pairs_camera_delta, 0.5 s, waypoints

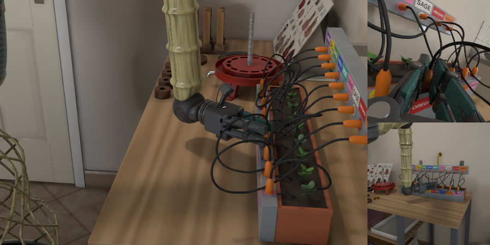R 179 23 1141, 71 28 -65, -70 32 -64, 13. Base. Camera 642, 0 -89 -45

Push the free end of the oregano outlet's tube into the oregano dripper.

position x=+1 y=-2 z=+0 rotation rx=+1.4 ry=-0.9 rz=+1.3 grip=-6 | base forward=+0 left=+0 turn_left=+0.0
